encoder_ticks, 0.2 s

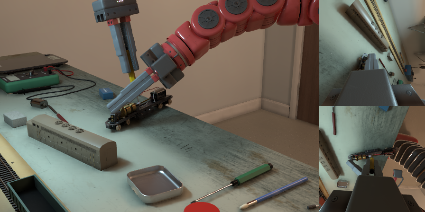R joints 57 35 -32 -11 29 -21 75, 583 -241 956, -9 21 -97, -99 -10 7, 10. L joints -30 9 -9 15 -47 -13 111, 654 -186 899, 79 -22 -57, 43 -45 78, 0. Torso joints 830. Camera 991 447 1140, -54 -78 -32, -82 58 -3
2698,2445,1681,1928,2381,1813,2904,10,1708,2150,1950,2217,1519,1903,3306,0,830

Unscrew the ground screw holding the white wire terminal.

2701,2445,1679,1928,2384,1814,2903,1,1708,2150,1949,2216,1520,1903,3306,0,830
